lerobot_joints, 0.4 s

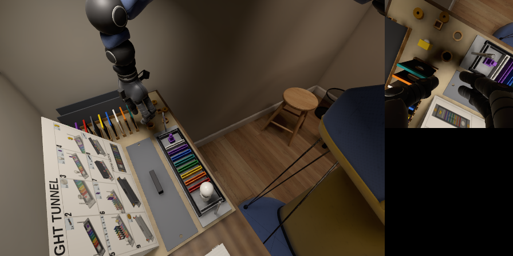R joints 101 57 -117 110 -73 -2 5, 686 -412 145, 1 -4 -100, -73 68 -4, 37, tips 0 -31 177, 15 29 178, -15 29 178. Torso joints 835. Base. Camera 549 94 663, -9 -62 -78, -99 13 1
{"j1.pos": 101.4, "j2.pos": 57.2, "j3.pos": -116.7, "j4.pos": 110.4, "j5.pos": -73.1, "j6.pos": -2.4, "j7.pos": 4.9, "grip.pos": 25, "thumb_x.pos": 0.0, "thumb_y.pos": -30.8, "thumb_z.pos": 176.5, "index_x.pos": 15.2, "index_y.pos": 28.9, "index_z.pos": 178.1, "middle_x.pos": -15.2, "middle_y.pos": 29.3, "middle_z.pos": 177.9, "t1.pos": 835.0, "forward.pos": 0.0, "left.pos": 0.0, "turn_left.pos": 0.0}

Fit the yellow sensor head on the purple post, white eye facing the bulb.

{"j1.pos": 100.6, "j2.pos": 61.7, "j3.pos": -116.8, "j4.pos": 105.6, "j5.pos": -73.6, "j6.pos": -5.8, "j7.pos": 17.1, "grip.pos": 25, "thumb_x.pos": 0.0, "thumb_y.pos": -31.1, "thumb_z.pos": 176.5, "index_x.pos": 15.2, "index_y.pos": 29.4, "index_z.pos": 178.0, "middle_x.pos": -15.2, "middle_y.pos": 30.1, "middle_z.pos": 177.9, "t1.pos": 835.7, "forward.pos": 0.0, "left.pos": 0.0, "turn_left.pos": 0.0}
